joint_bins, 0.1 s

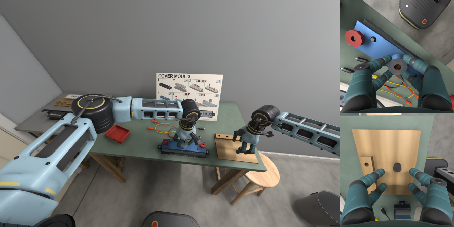R joints 91 64 -107 101 -93 74 37, 466 -317 65, 0 0 -100, -100 0 0, 50, tips 18 -34 131, 19 33 131, -19 33 131, -19 -33 131. L joints 87 8 -100 83 -92 79 -161, 449 -32 79, 0 0 -100, -56 83 0, 22, tips 21 19 129, 19 -19 130, -19 -17 129, -19 19 129. Torso joints 688. Base. Camera 134 7 591, 71 7 -70, 10 -100 0

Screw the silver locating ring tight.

128 128 128 129 128 128 128 115 128 128 128 128 128 128 128 128 128 128 128 128 128 129 128 129 128 128 165 76 128 130 129 128 126 128 128 125 129 128 131 129 128 128 128 128
